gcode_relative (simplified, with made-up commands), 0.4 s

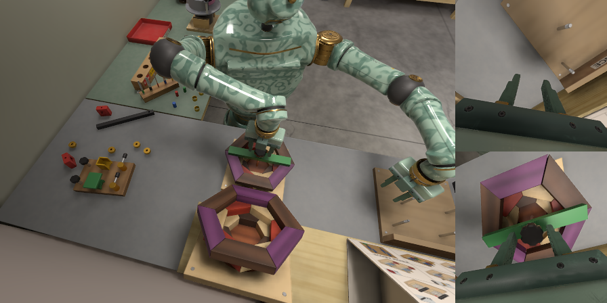R 483 -37 154, -2 0 -100, 36 93 -1, 56. L 643 353 145, 0 0 -100, 93 37 0, 41. Base. Camera 852 -160 790, -50 2 -87, 4 100 -1

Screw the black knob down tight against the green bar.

T1 G91 G1 X0.6 Y-0.3 Z2.1
